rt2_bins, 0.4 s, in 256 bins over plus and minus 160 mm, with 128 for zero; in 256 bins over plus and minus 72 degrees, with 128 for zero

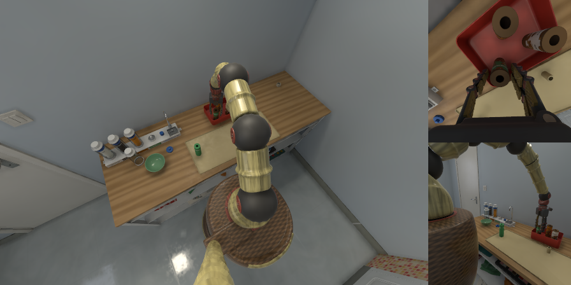R 709 -228 103, 0 0 -100, -52 -86 0, 58. Base. Camera 39 157 1055, 41 -23 -88, -48 -88 0

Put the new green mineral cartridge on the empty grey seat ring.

0 128 128 132 128 128 128 131 128 128 128
